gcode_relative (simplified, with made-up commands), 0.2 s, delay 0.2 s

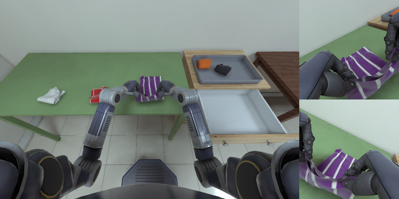R 529 -57 932, 19 35 -92, 96 14 25, 0, tips 15 42 125, 21 53 126, 5 53 126, -13 47 121, -28 49 109. L 529 64 932, 18 -35 -92, -96 13 -24, 0, tips 15 -40 125, 22 -51 126, 5 -51 126, -13 -47 121, -28 -48 109. Base. Head 0 56. Camera 103 0 1491, 56 0 -83, 0 -100 0

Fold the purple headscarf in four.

T1 G91 G1 X1.2 Y0.2 Z-0.6
T2 G91 G1 X1.2 Y0.2 Z-0.7
M100 (base) 36.6 -1.0 0.1
